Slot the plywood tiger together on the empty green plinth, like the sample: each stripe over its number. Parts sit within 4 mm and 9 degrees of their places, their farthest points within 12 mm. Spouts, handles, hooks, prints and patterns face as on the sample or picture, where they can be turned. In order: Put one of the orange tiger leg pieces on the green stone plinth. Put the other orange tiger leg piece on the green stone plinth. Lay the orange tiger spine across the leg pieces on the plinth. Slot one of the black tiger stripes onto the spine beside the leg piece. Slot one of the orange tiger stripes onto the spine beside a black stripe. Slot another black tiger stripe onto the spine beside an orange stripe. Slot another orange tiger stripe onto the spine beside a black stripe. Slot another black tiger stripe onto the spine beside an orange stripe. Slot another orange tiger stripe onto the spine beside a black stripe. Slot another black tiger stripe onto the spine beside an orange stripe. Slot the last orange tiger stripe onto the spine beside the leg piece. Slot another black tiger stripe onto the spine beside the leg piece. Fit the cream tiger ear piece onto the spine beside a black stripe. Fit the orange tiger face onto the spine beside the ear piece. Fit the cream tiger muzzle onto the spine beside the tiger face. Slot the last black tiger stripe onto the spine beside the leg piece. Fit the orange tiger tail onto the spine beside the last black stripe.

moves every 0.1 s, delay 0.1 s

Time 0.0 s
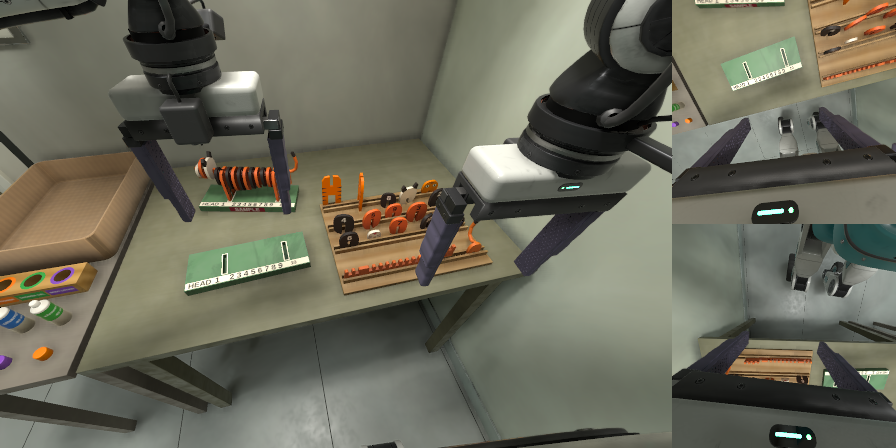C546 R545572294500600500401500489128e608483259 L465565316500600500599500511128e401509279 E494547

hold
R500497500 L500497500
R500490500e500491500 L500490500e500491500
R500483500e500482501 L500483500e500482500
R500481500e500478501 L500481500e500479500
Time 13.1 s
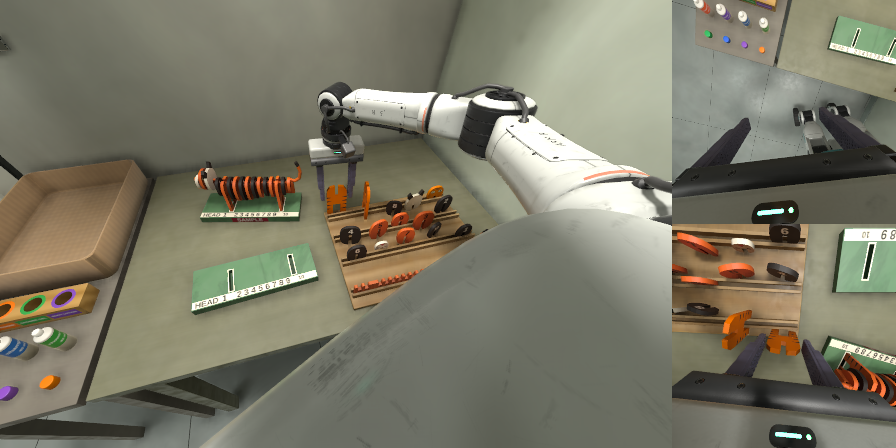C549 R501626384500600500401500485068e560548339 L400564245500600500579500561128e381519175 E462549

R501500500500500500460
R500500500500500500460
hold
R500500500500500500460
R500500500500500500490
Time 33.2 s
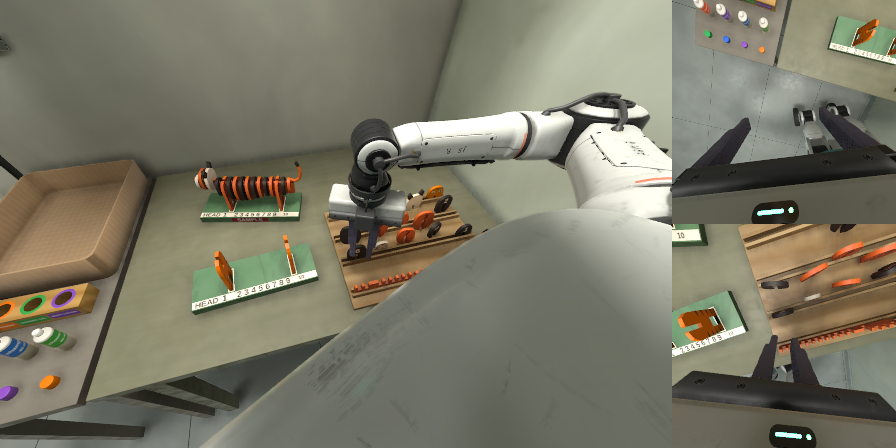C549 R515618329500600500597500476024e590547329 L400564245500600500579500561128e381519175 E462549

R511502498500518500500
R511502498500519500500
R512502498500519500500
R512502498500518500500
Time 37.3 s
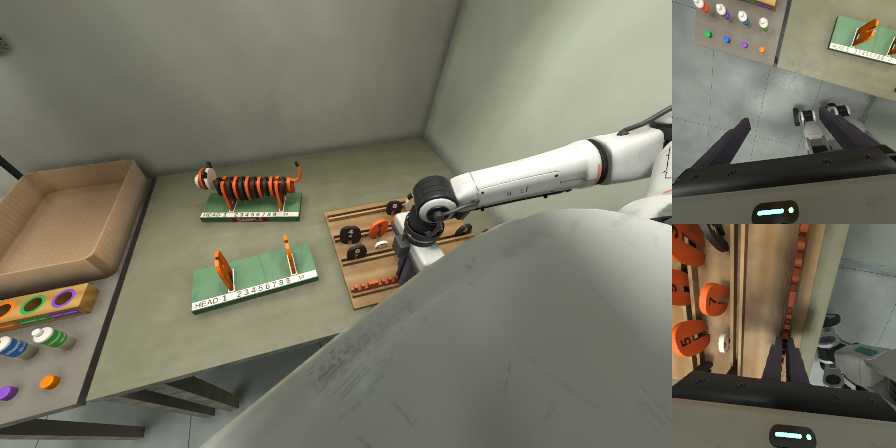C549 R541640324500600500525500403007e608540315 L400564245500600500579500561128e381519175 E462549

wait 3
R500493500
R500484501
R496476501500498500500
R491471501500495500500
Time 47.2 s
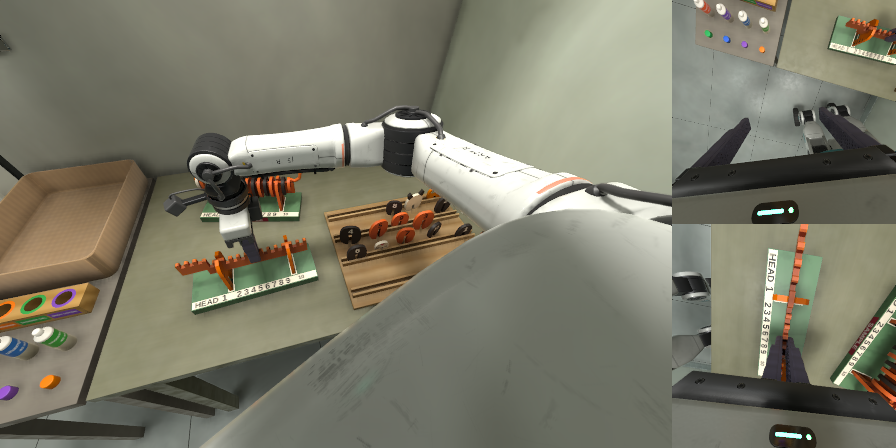C549 R453625331499600500471500596007e528553335 L400564245500600500579500561128e381519176 E462549

R501501500
R501500500
hold
hold
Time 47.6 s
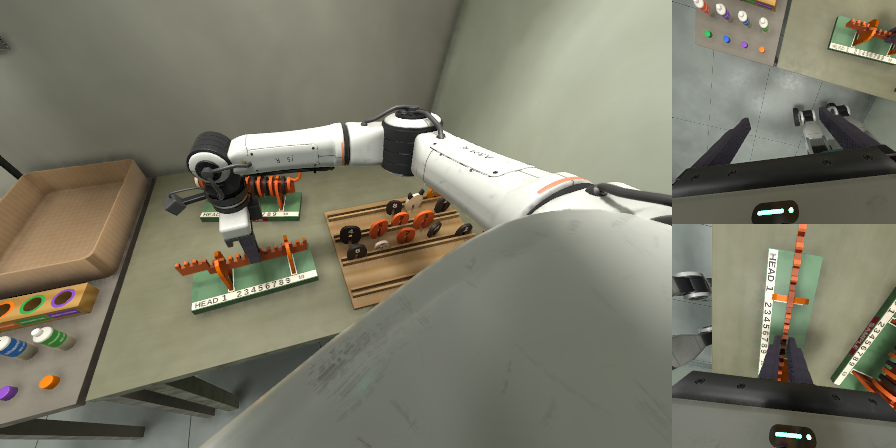C549 R453624331500600499471501596022e528553335 L400564245500600500579500561128e381519175 E462549

hold
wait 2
R500493500
R500485500500500500540
R502480501500500500540
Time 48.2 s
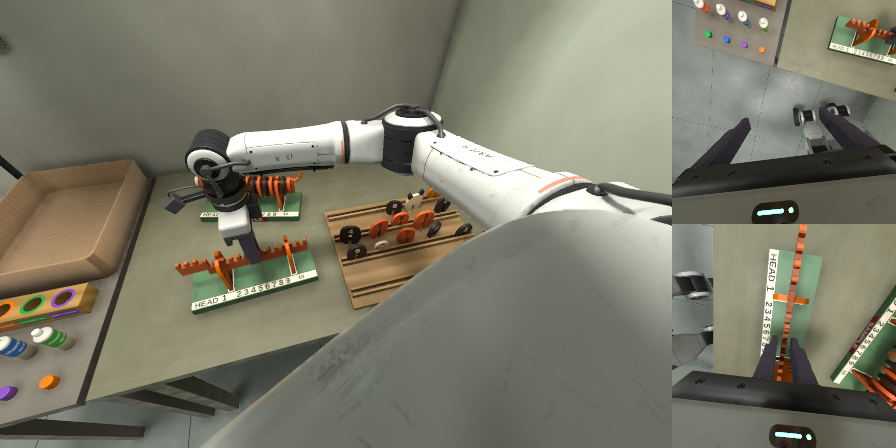C549 R454621331500600499471501596022e528552335 L400564245500600500579500561128e381519175 E462549

R505478502500500500540
R516482507500501500540
R528489512500503500525
R539496516500507500500
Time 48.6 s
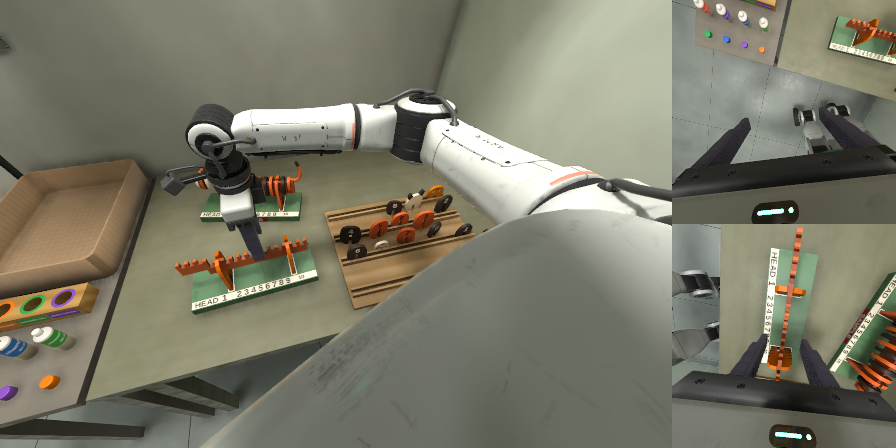C549 R459614333500600499472501596062e532549337 L400564245500600500579500561128e381519176 E462549

R546500519500510500500
R548502520500514500500
R547502520500517500500
R546503519500518499500
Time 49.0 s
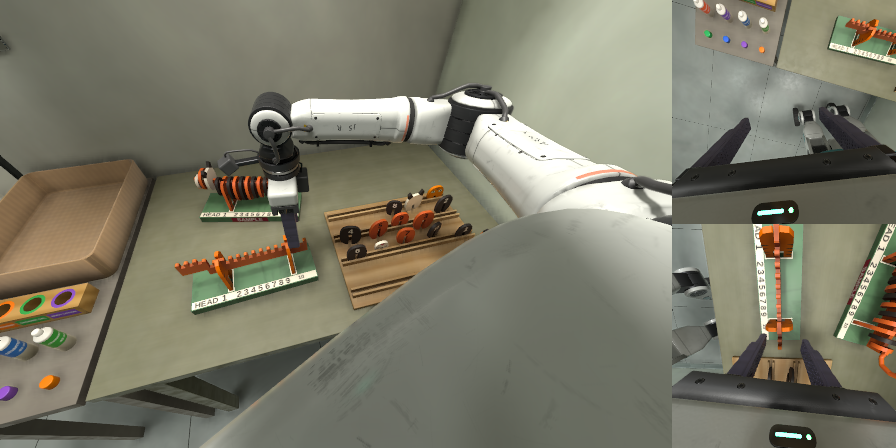C549 R481614343499600500493500600064e557548339 L400564245500600500579500561128e381519175 E462549

R545503519499518499500
R545503519499518499500
R545503519500518499500
R545503519500518500500
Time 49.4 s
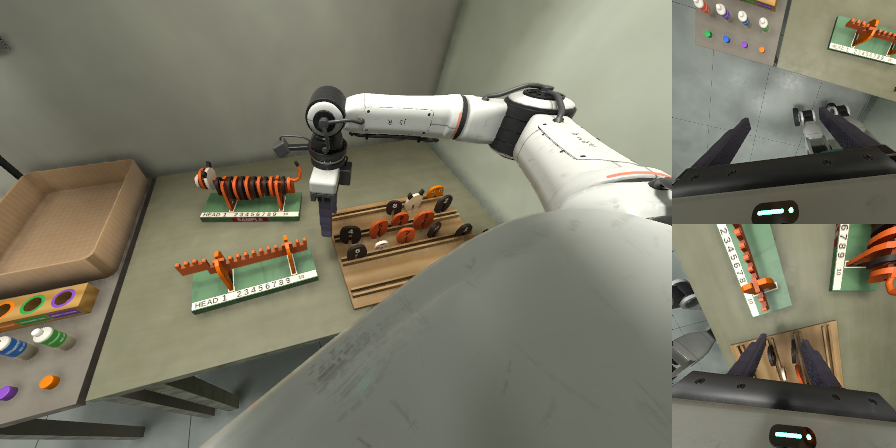C549 R501615351500600499521501598064e575547336 L400564245500600500579500561128e381519175 E462549

R545503519500518500500
R545503519500518499500
R545503519500518499500
R545503519500519500500
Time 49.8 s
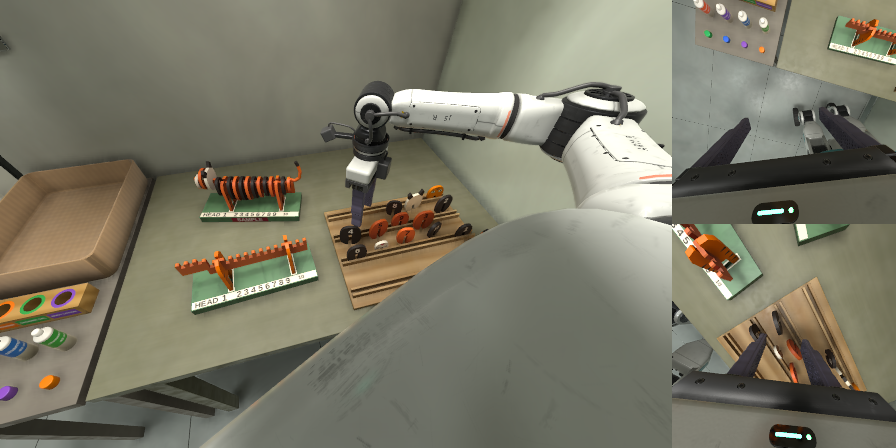C549 R522617359499600499548501588064e591544329 L400564245500600500579500561128e381519175 E462549

R545503519501519500500
R545503519500518499500
R545503519500518499500
R545503520500518500500
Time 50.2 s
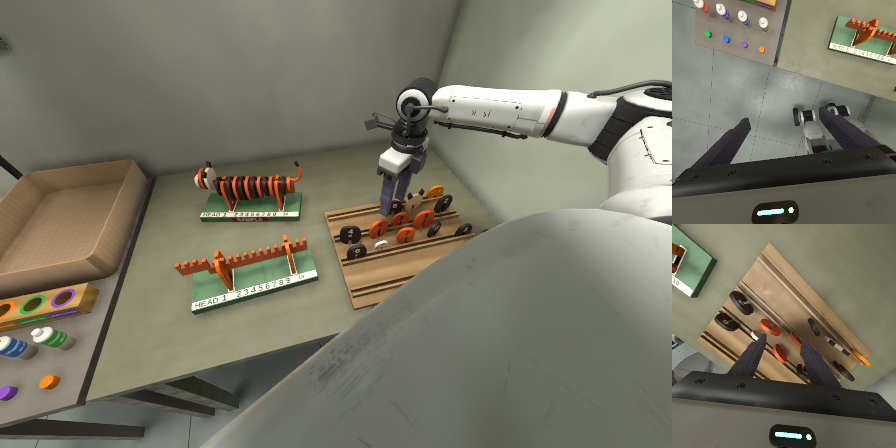C549 R542618368500600500571501570064e601541322 L400564245500600500579500561128e381519175 E462549

R545503519500518500500
R546502519500518499500
R547503520501517499500
R547504520501513500500
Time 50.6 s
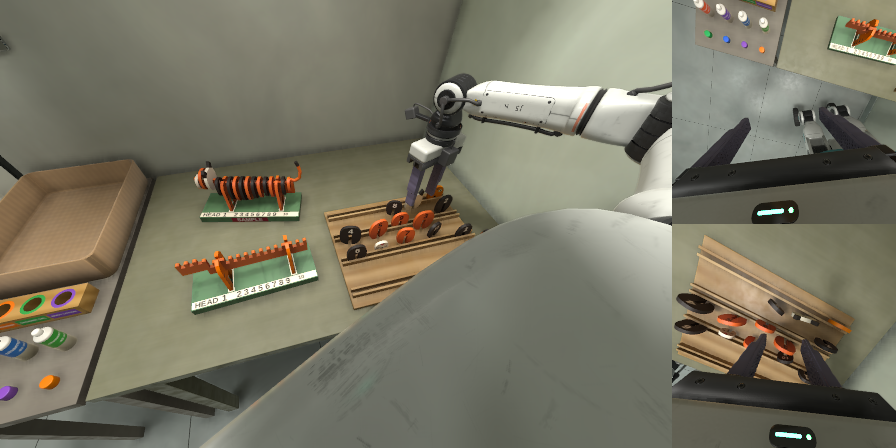C549 R563619376500600500588501548064e607538317 L400564245500600500579500561128e381519175 E462549

R546504519500510500500
R538505516500507499500
R528507513
R518509508500501499500
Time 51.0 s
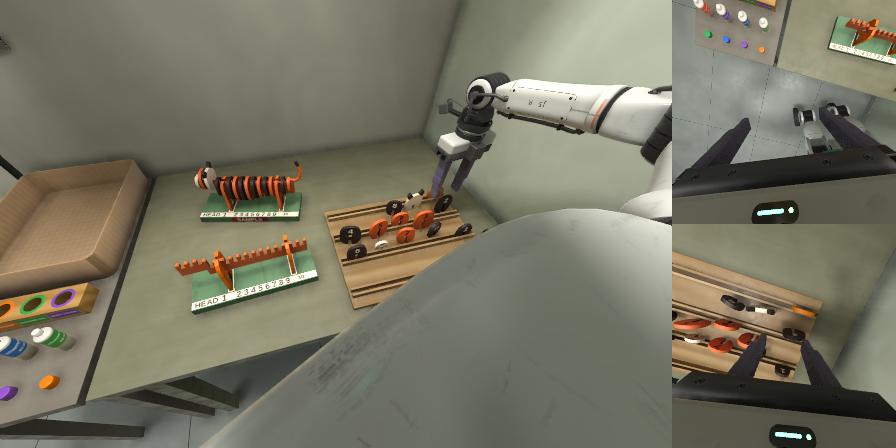C549 R580622384500600500592501539064e608538316 L400564245500600500579500561128e381519175 E462549

R510509504
R504506501501500500500
hold
hold
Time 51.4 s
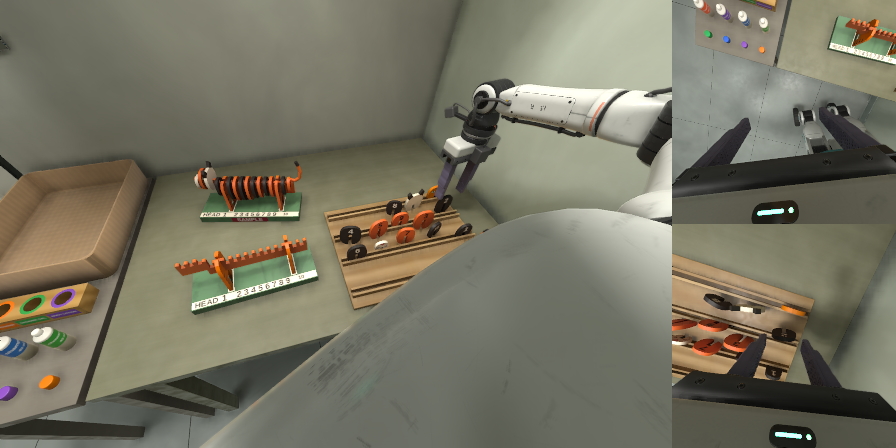C549 R582624384500600500592500538064e607538316 L400564245500600500579500561128e381519175 E462549

hold
hold
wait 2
R500505500
R499512500
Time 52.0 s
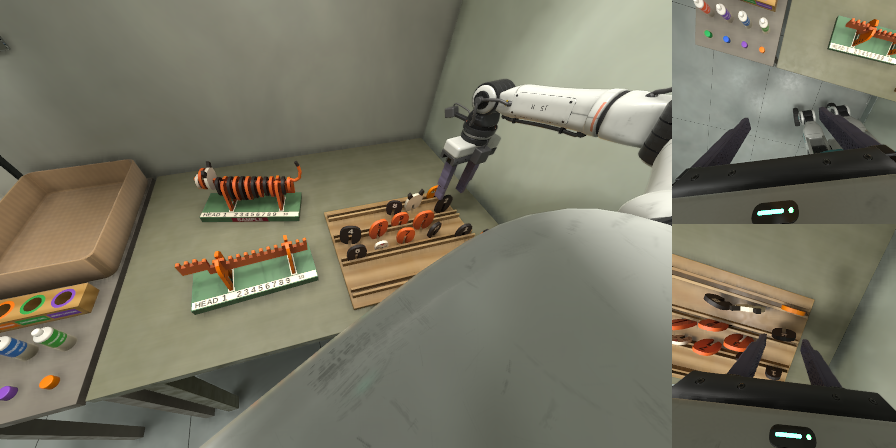C549 R582624385500600500592500538064e607538316 L400564245500600500579500561128e381519175 E462549

R499520500
R500523500
R500523500
R500520500
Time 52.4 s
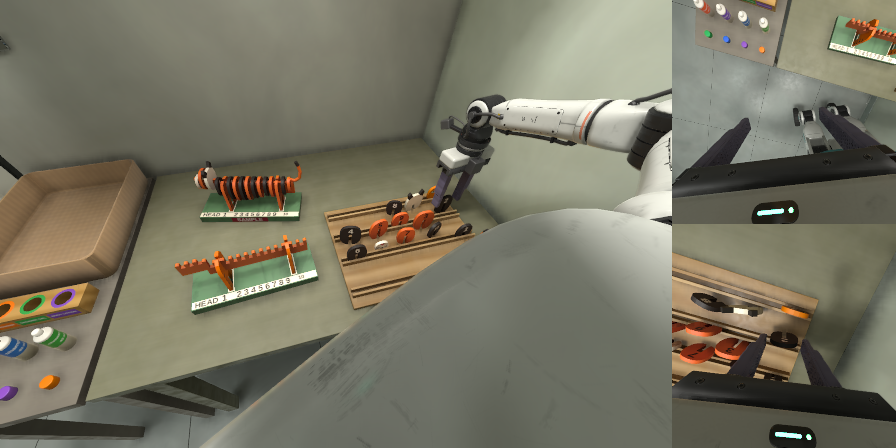C549 R582634384500600500592500538064e605541318 L400564245500600500579500561128e381519175 E462549

R500515500
R500510500
R500505500
hold
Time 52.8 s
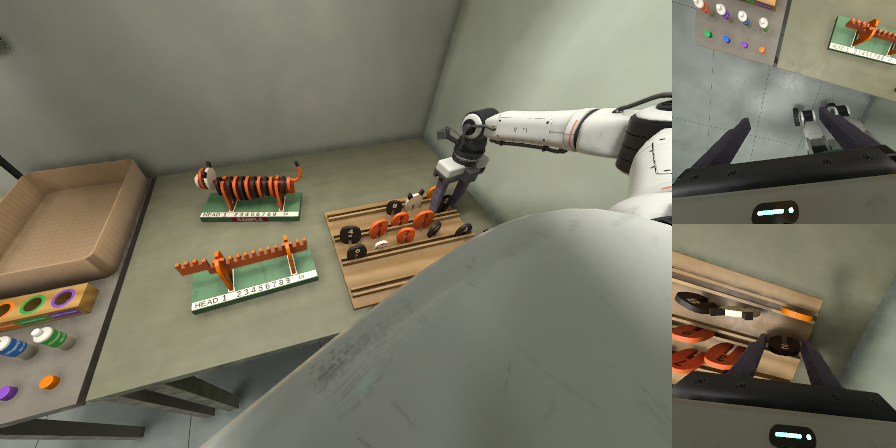C549 R582639384500600500592500538064e604542319 L400564245500600500579500561128e381519175 E462549

hold
R500500500500500500460
R500500500500501500460
R500500500500500500460
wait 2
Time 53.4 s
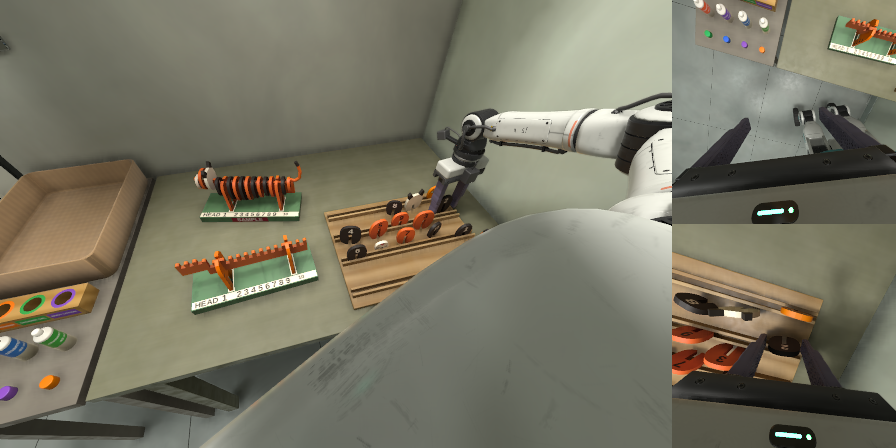C549 R582639384500600500592500538056e604543319 L400564245500600500579500561128e381519175 E462549

R500499500500501500490
R500499500500501500490
R500500500500500500490
hold
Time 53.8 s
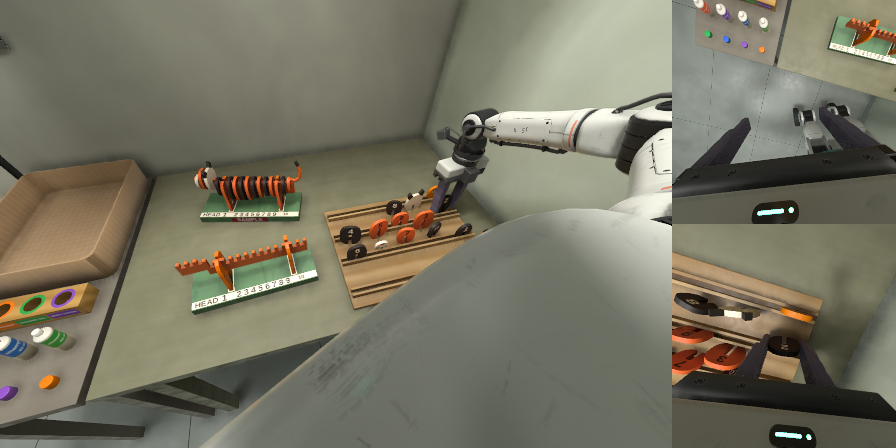C549 R582639384500600500593500538053e604542319 L400564245500600500579500561128e381519175 E462549

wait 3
R500493500
R499484500
R496476498
R489472495499499500500
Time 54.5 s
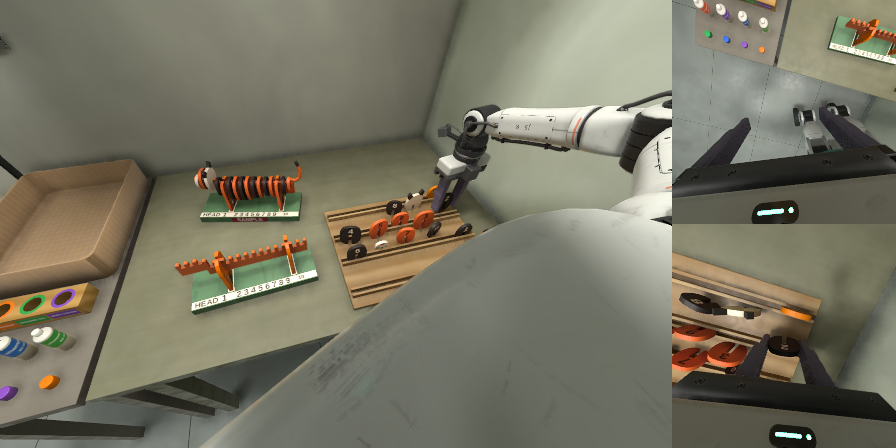C549 R582635384500600500593500538053e606540317 L400564245500600500579500561128e381519175 E462549

R475473490499496500500
R461476485500494500500
R454481481500491500500
R452486480499487500500
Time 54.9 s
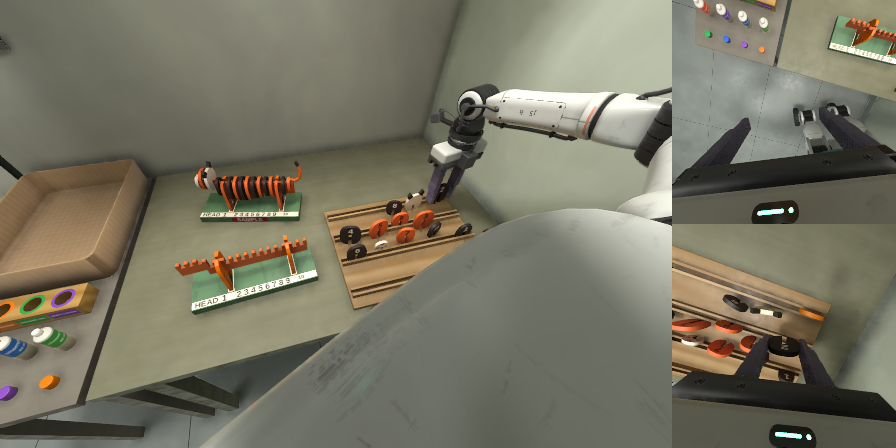C549 R569623379500600501590500544053e607539316 L400564245500600500579500561128e381519175 E462549

R451490480499484500500e490502511
R449492479499483500500e487502513
R449492479499483501500e484504514
R450493479499482501500e480506516
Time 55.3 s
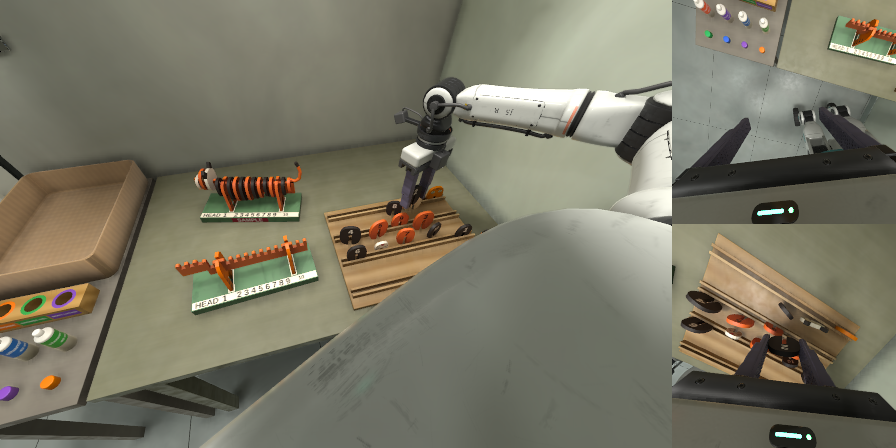C549 R547619370500600500576500565053e601540322 L400564245500600500579500561128e381519175 E462549

R450493480500482500500
R450492480500482500500
R450492479499482501500
R450493479499482501500
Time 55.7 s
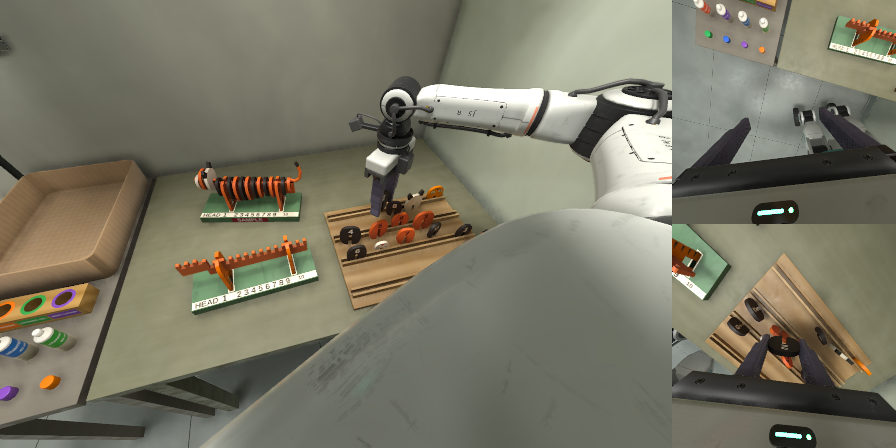C549 R524615361500600500555500583053e590544329 L400564245500600500579500561128e381519175 E462549

R450493480500482500500
R450492480500483500500e462502516
R450492479499483501500
R450492480500482501500
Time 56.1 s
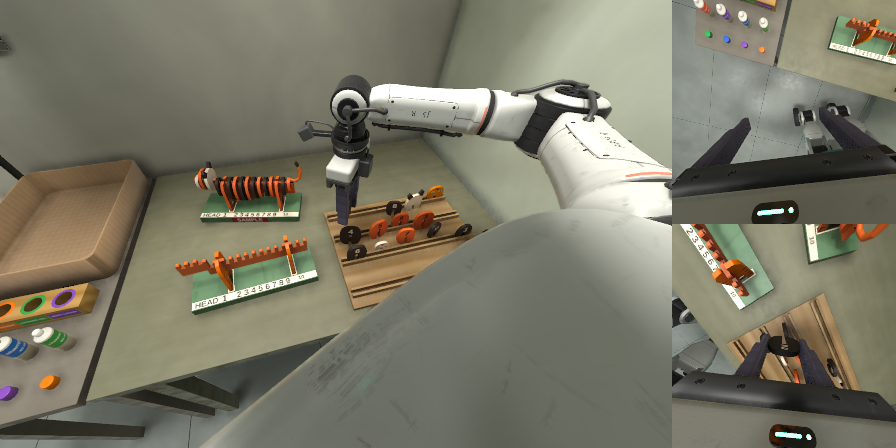C549 R502612352500600499531501595053e572545337 L400564245500600500579500561128e381519175 E462549

R450493480500482500500
R450493480500482500500
R450492479500482501500
R450492479500483501500
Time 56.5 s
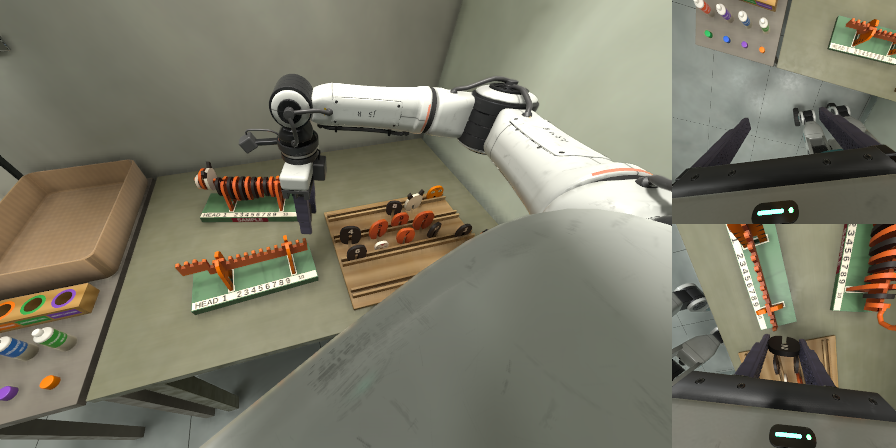C549 R479609343501600499503501600053e551546340 L400564245500600500579500561128e381519175 E462549

R450493479500484500500
R450493480500485500500
R450495480500487501500
R452498481500491501500
